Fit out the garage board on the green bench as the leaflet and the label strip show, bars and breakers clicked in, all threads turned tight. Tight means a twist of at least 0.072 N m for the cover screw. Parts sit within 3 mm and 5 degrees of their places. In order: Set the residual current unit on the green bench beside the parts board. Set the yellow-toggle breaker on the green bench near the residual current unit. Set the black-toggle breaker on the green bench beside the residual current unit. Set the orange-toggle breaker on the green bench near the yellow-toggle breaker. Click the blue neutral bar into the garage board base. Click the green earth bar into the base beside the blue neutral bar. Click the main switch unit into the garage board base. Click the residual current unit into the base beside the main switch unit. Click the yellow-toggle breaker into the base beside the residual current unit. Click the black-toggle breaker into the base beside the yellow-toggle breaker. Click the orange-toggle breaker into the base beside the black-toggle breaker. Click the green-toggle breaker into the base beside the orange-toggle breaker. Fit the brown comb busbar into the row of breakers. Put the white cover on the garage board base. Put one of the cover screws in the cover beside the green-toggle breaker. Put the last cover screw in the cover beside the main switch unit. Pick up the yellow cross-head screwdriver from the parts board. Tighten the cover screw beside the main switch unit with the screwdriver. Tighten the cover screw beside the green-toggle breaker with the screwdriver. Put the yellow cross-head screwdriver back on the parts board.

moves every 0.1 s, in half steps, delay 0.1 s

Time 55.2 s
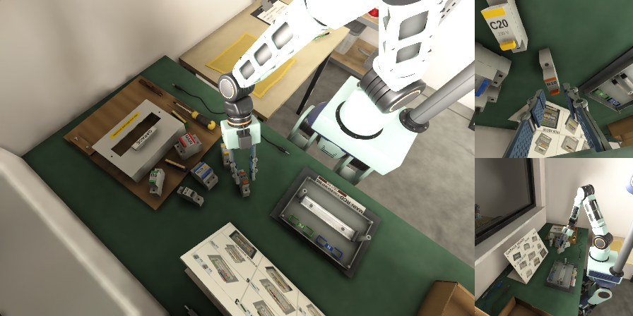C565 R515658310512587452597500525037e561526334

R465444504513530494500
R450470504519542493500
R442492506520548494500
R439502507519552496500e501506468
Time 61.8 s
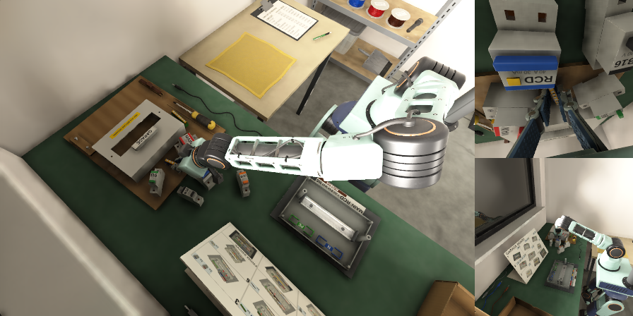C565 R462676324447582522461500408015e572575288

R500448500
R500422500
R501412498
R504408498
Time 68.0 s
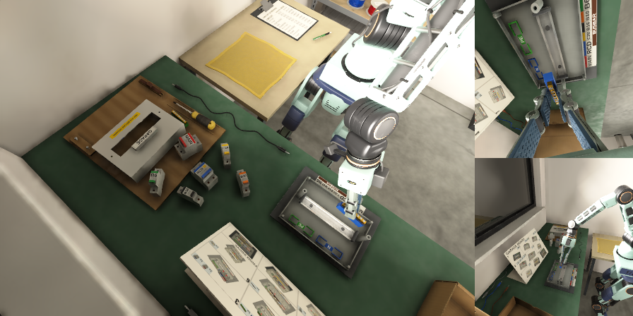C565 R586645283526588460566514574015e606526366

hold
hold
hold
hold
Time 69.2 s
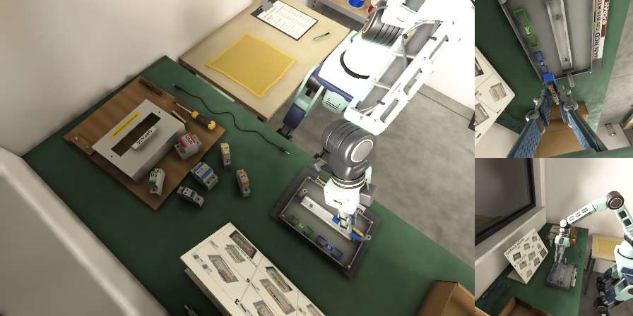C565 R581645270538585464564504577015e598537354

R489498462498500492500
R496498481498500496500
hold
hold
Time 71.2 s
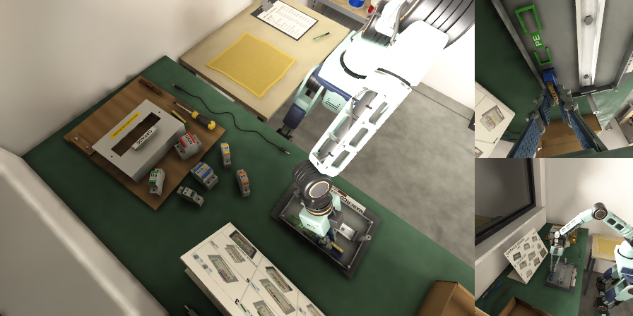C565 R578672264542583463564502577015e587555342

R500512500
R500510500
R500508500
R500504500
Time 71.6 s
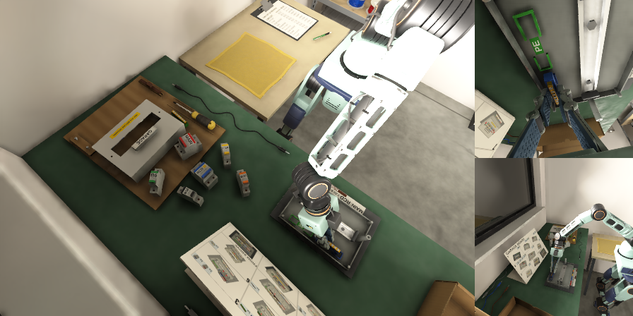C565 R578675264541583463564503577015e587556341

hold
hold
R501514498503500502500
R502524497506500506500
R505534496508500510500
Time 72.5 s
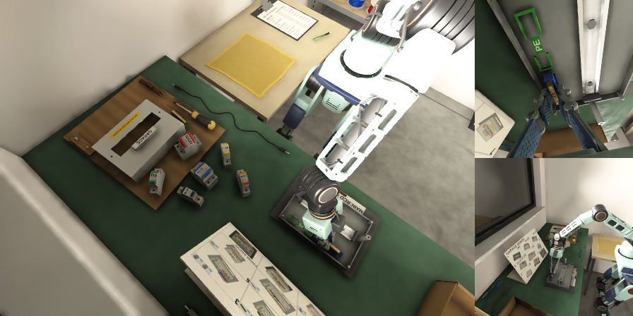C565 R578675263537586466564503577015e591557339

R500518500497500493500e491508499
R499506502495500492500e486502503
R498496503494500494500
R499494502
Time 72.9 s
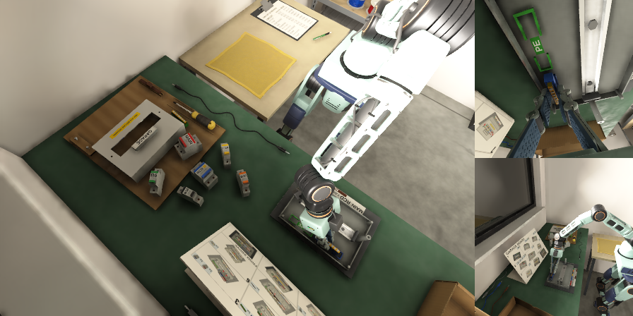C565 R578675263540584464564503577015e588556340

hold
hold
hold
R499486502499500497500
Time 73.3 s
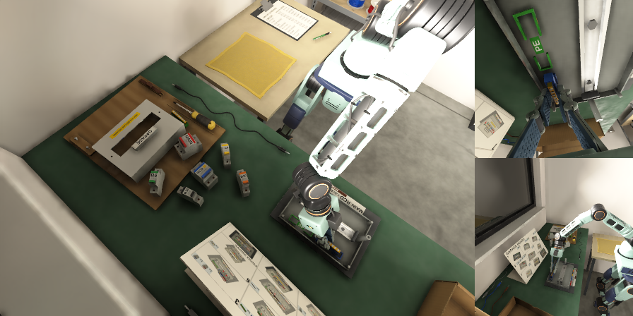C565 R578675264541583463564503577015e588556341

R499476502
R500480500500500500500
R500494500
hold
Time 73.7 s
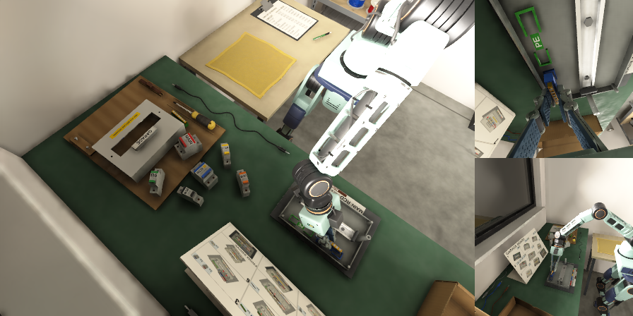C565 R578671264542583463564503577015e588554342

hold
R500510500497500498500
R500518500494500498500
R497520501
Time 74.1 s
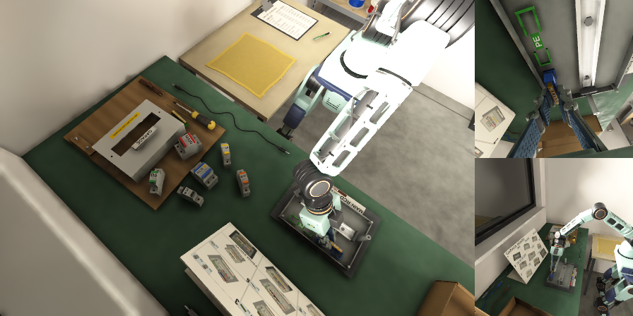C565 R578673264542582461564503577015e586555342

R499512502498500499500
R500510500498500499500
R500510500
R500508500
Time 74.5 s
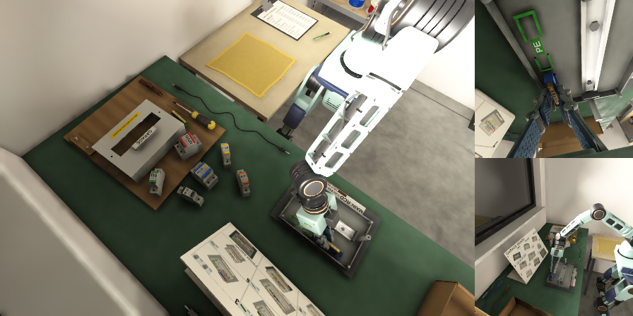C565 R578675264543581460564504577015e585556342

hold
hold
R500500500
R499490502
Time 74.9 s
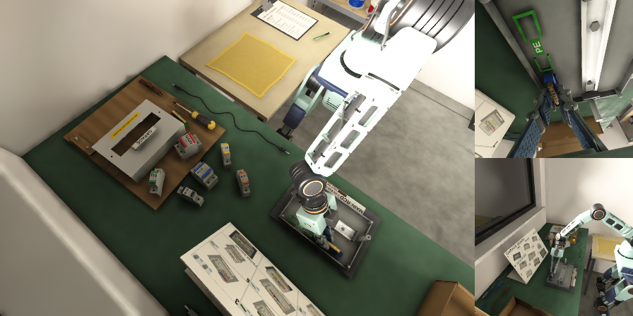C565 R578675264543581460564504577015e585556342

R499482502
R500478500
R501486498
hold
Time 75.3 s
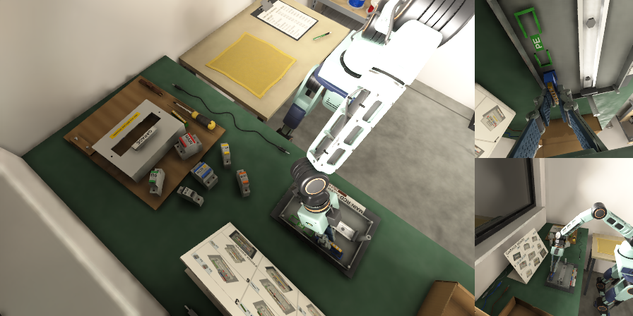C565 R578672264542581460564504577015e586554343

hold
R499510502502500501500
R499520502
R500522500
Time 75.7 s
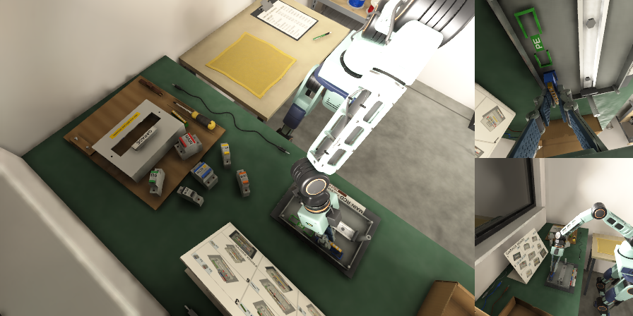C565 R578673264542582461564504577015e586554343

R500516500
R500508500
hold
hold
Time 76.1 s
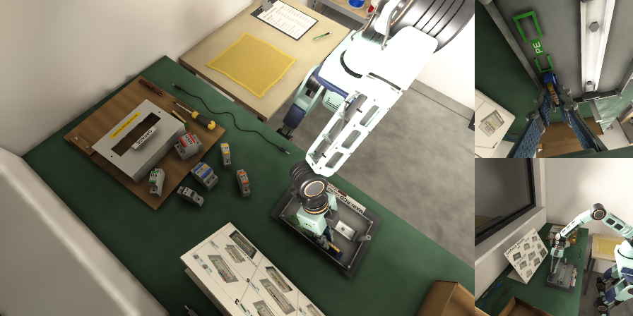C565 R578675264542582460564504577015e585556342

R501514498502500504500
R504522498505500508500
R504530498506500509500e522512483
R505536496507500507500
R505544496509500508500
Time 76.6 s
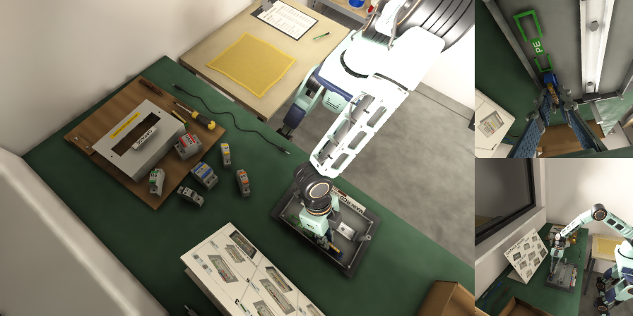C565 R578675264539584462564505577015e588556340

R506550494509500508500
R506550494506500506500
R505546496
R504538498500500500500
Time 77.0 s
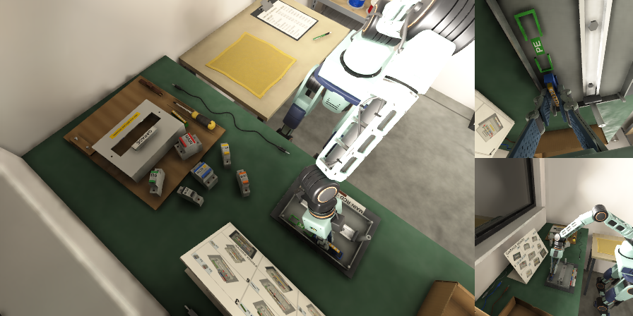C565 R578676263536586465564505577015e591557339

R501530498498500496500
R500520500496500495500
R499510502494500494500
R499502502494500494500
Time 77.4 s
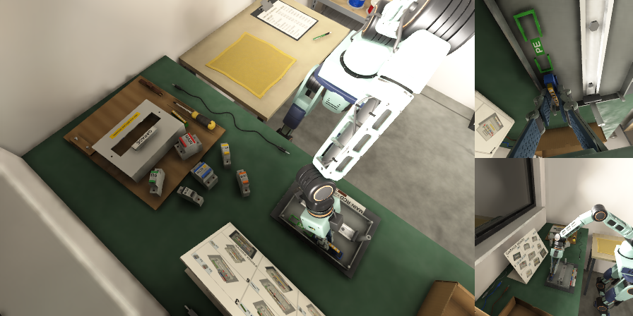C565 R578676263539584463564505577015e588556341

R499494502494500494500
R499494502
hold
hold
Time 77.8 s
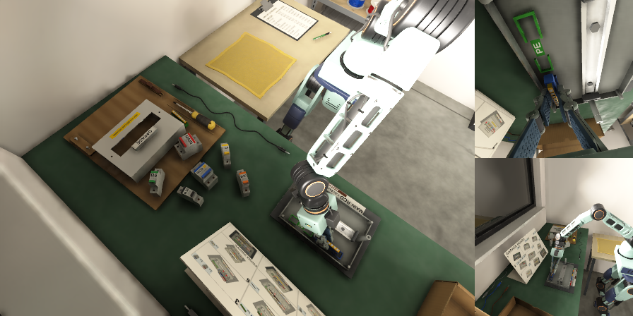C565 R578675264541582460564505577015e586556342

hold
R500498500
R500496500
hold
hold
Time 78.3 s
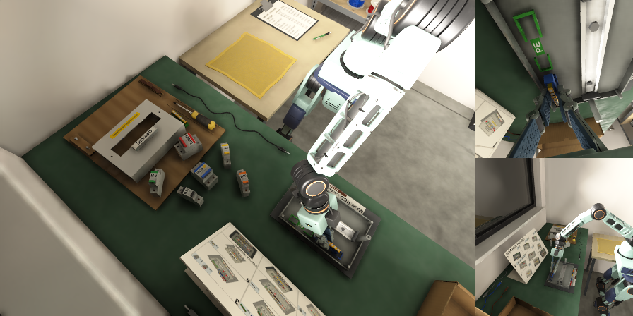C565 R578675264541582460564505577015e586556342

hold
R500488500
R500478500
R499484502
R500496500
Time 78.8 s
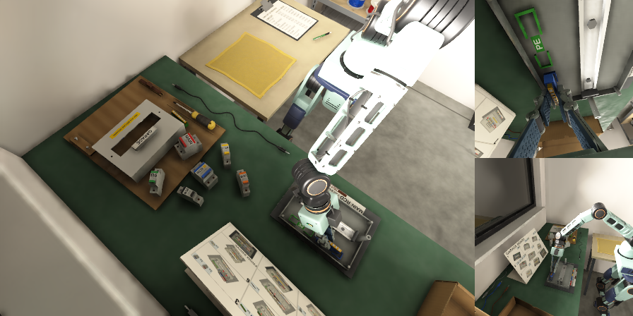C565 R578672264541582460564505577015e587554343

hold
R500500500
R500502500
R505508496503502499500
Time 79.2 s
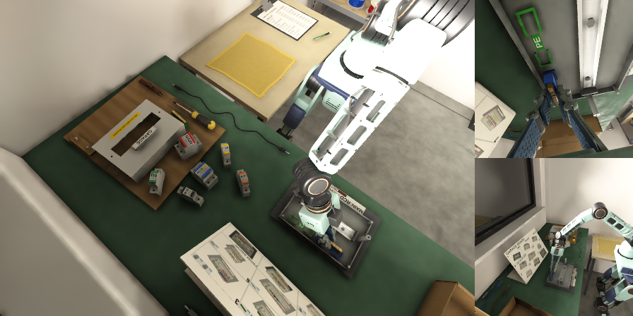C565 R578672264541582460564505577015e587554343

R511514490504504500500
R511516493504502500500
R506514499
R500512500
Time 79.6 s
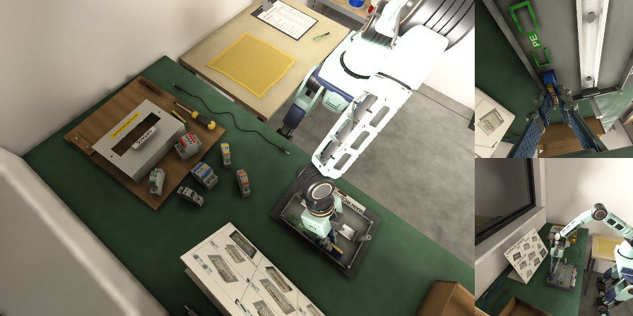C565 R580674263541583462565503576015e588555341

R501510498
R501506498
hold
hold
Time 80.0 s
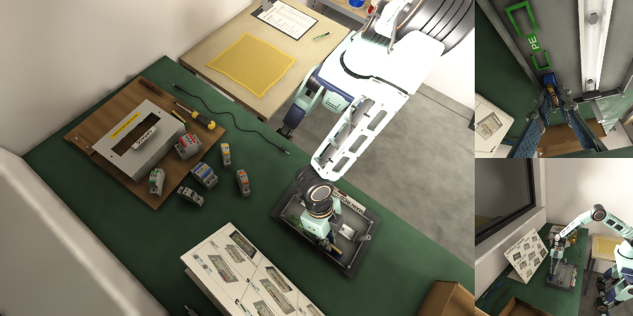C565 R580676262541583462565503576015e587557341

R500510500502500501500
R501518498504500505500
R504528498506500506500
R505536496507502504500
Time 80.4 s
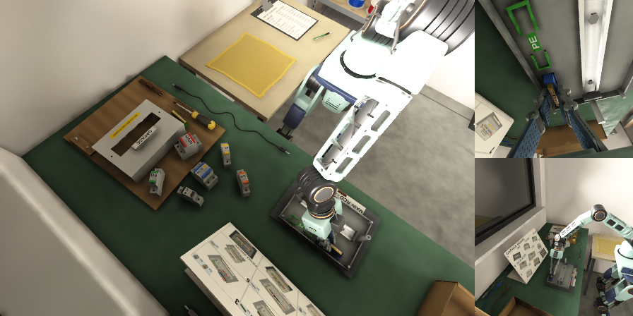C565 R580676262539584463565503576015e588557340

R506544494507502507500
R506550494509500508500
R506552494e518524478
hold
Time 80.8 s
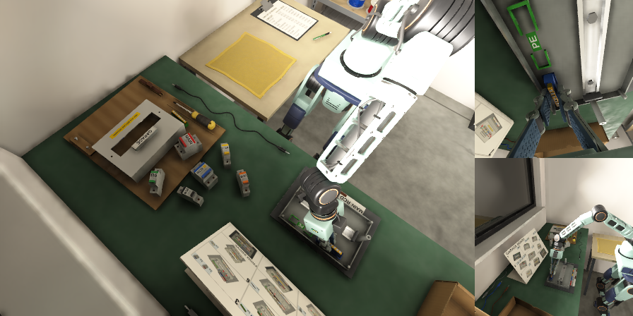C565 R580676262537586465565503576015e591558338

R505544496502502501500
R504534498500502500500
R501524498499500497500
R500514500496500495500
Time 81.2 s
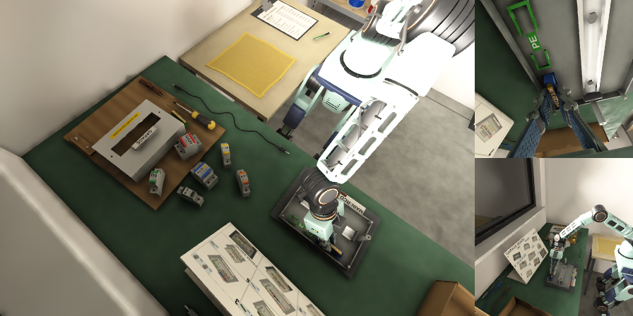C565 R580676262538585464565503576015e591557339

R499506502494502494500
R499498502496502495500
R499498502498500496500
hold
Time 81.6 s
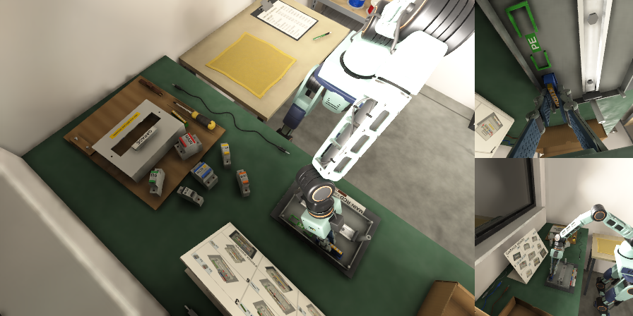C565 R580676262540583462565503576015e589557340

R500498500
hold
R501496498
R500488500
R500478500
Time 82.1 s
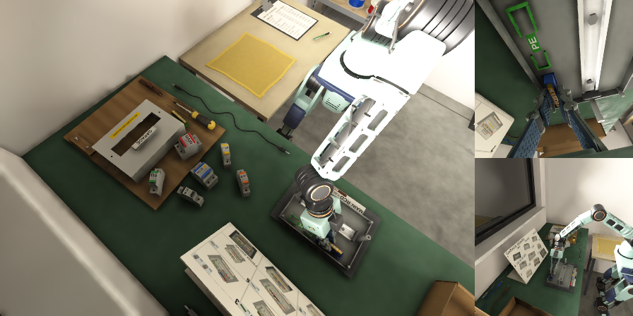C565 R580675262541583462565503576015e588556341

R500482500
hold
hold
hold
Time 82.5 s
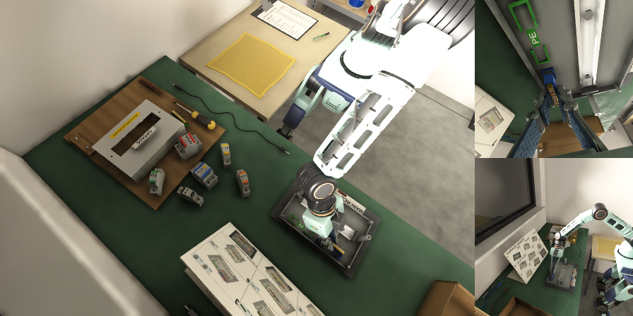C565 R580673262541583462565503576015e589555341

R502510497497498498500
R507518493496496495500
R504520493
R502514497498500499500
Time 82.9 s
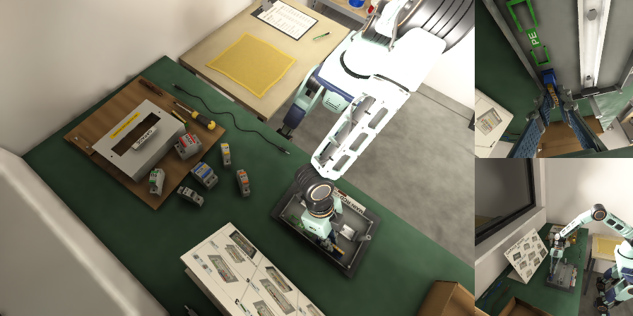C565 R581675261543581461564503577015e587558340

R503512499
R500510500
hold
hold
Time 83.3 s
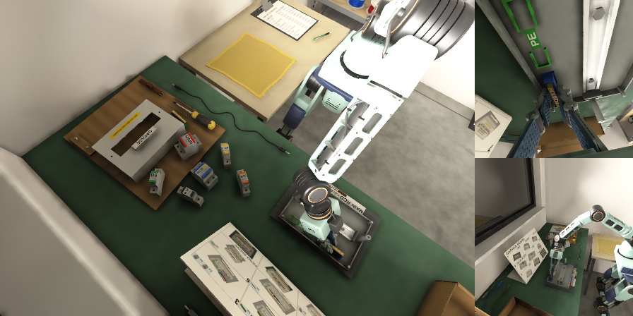C565 R581677261544581461564503577015e586559340

R501514498501500503500
R502524497504500505500
R506534494506500506500
R507540493506500506500
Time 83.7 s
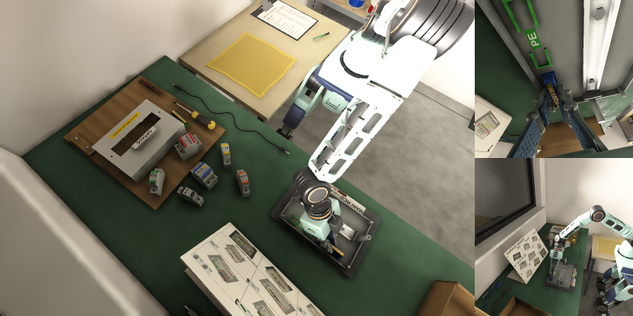C565 R581677261543581461564503577015e586559339

R507542493505500508500
R504540493
R503532495502500504500
R502520497500500500500
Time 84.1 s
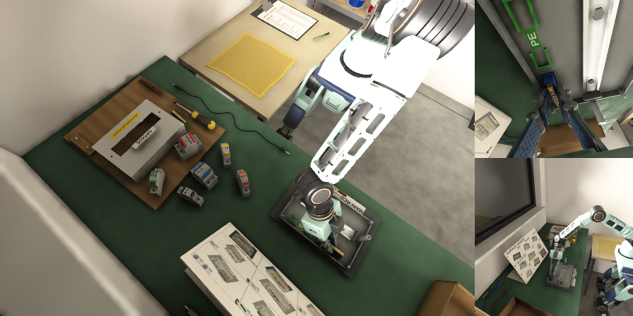C565 R581677261542582462563503577015e587559339

R501508498498500499500
R498500499498500496500e497500501
R498498499
hold
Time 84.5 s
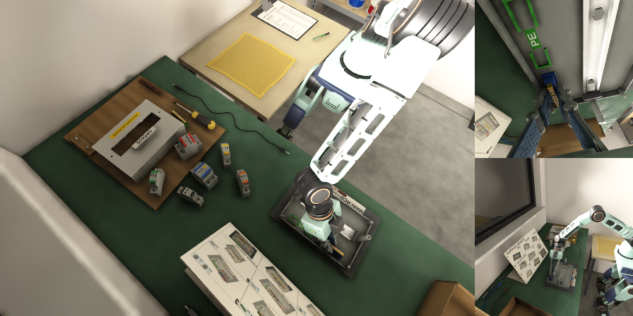C565 R581677261543582462563503577015e587559339

hold
R500500500497500498510
R500500500497500498505
hold
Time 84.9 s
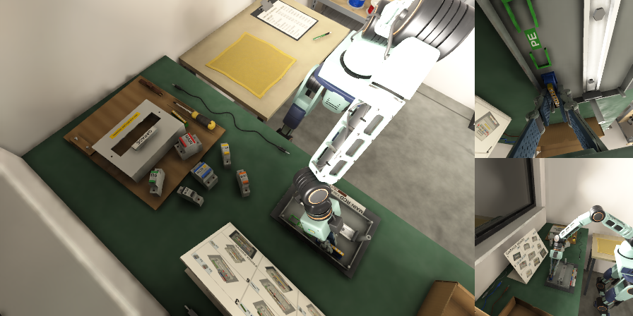C565 R581677261544581461563503577020e587559340

hold
hold
hold
hold
R500476500
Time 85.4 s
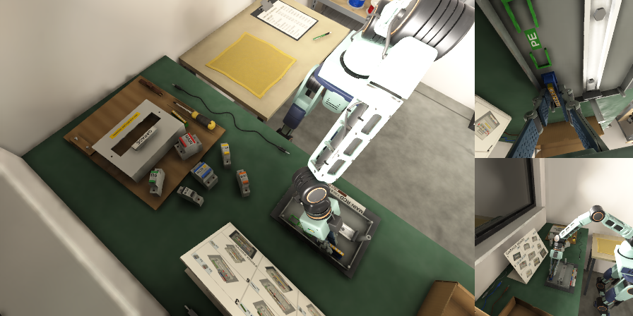C565 R581677261544581461563503577020e586559340

R500448500
R500422500
R499412502502500501500
R493406503501502503500
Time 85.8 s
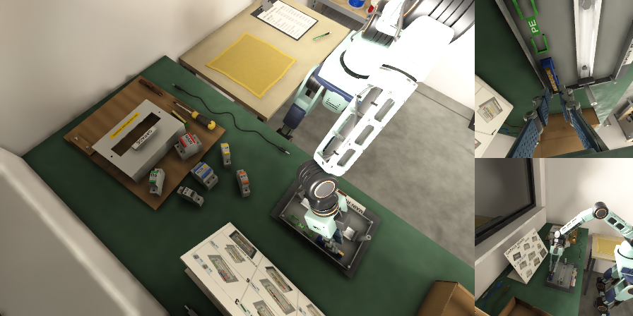C565 R581662261543581461564503577020e590550345

R487410509501506506500e532450532
R461430520505516518500
R435450535508524529500
R415466545506532535500
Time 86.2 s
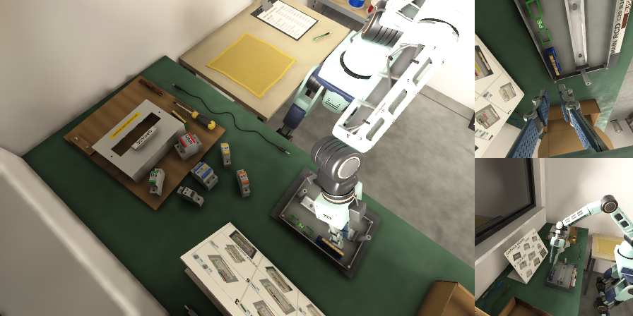C565 R573647266529587459571510570020e598538353

R403476552504538538540
R397480558503540537540
R393480565502542534540e541472526
R392482569503542525540e530482516
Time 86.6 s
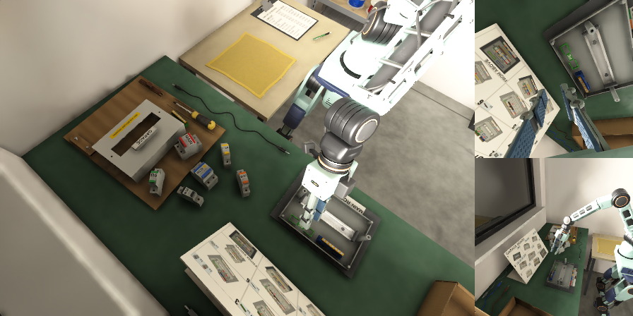C565 R551641278492590457583529547043e606529361

R393486572501540517540e513488513
R393488576500538512538e497494512
R398490580498536506500e489496510
R402492585498536503500e484498507
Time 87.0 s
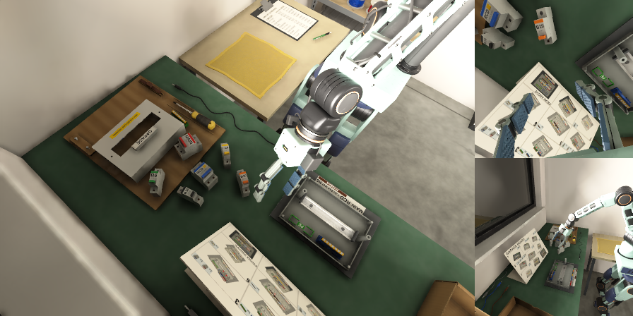C565 R531638292474589461590537525092e607528364

R402496587498536503500
R408500589497534501500
R409502592497534498500
R412504594496534495500
